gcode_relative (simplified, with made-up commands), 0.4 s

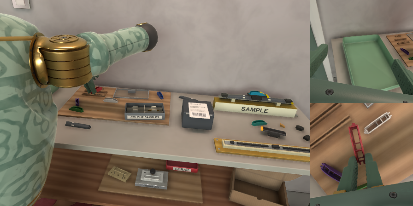R 488 -204 81, 25 -22 -94, -53 -84 5, 15. L 387 337 334, 77 -48 -41, -55 -83 -6, 110. Base. Camera -412 -395 522, 87 -9 -49, -8 -100 4

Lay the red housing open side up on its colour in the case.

T1 G91 G1 X-20.0 Y-53.5 Z8.3 A-0.4 B8.9 C28.7 S11.7
